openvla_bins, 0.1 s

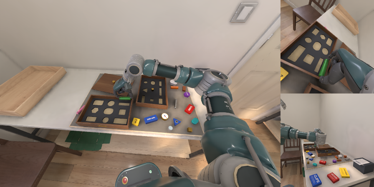R -93 19 551, 15 65 74, -98 0 20, 43, tips 15 7 124, 16 84 125, 6 45 63, -10 42 56, -22 42 51. Base. Head -14 49. Camera 515, 0 -66 -76

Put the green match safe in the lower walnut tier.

126 132 132 128 128 128 72 128 128 128 128 128 128 128 128 128 128 128 128 128 128 128 128 128 128 128 128
